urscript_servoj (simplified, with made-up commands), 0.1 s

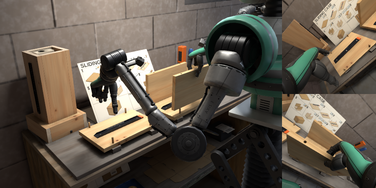R joints 115 45 -115 142 54 -79 107, 362 -80 1049, 3 2 -100, 100 -6 3, 12, tips 15 32 125, 25 58 127, 6 59 126, -10 43 56, -22 42 51. L joints 0 37 31 122 55 -95 -14, 397 401 1042, 0 0 -100, -97 26 0, 96, tips 15 12 123, 24 -105 124, 7 -106 126, -10 -40 66, -21 -39 59. Torso joints 340. Base. Camera -333 945 1454, 66 -64 -38, -70 -71 -3
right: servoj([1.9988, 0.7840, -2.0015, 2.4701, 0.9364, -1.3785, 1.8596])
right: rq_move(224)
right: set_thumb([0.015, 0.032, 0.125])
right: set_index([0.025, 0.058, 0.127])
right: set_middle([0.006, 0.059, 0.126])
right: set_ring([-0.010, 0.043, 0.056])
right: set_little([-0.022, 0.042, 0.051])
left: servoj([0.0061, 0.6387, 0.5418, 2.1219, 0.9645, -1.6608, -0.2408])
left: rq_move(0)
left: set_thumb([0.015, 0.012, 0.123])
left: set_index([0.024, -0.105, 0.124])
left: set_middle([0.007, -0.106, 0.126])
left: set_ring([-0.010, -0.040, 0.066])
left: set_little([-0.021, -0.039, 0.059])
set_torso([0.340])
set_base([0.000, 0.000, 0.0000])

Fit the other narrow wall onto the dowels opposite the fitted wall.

right: servoj([1.9947, 0.7837, -2.0040, 2.4702, 0.9295, -1.3783, 1.8620])
right: rq_move(255)
right: set_thumb([0.019, 0.052, 0.119])
right: set_index([0.021, 0.045, 0.122])
right: set_middle([0.006, 0.051, 0.122])
right: set_ring([-0.010, 0.044, 0.055])
right: set_little([-0.022, 0.042, 0.050])
left: servoj([0.0045, 0.6380, 0.5430, 2.1230, 0.9646, -1.6607, -0.2412])
left: set_index([0.023, -0.106, 0.125])
set_base([0.000, 0.000, -0.0001])
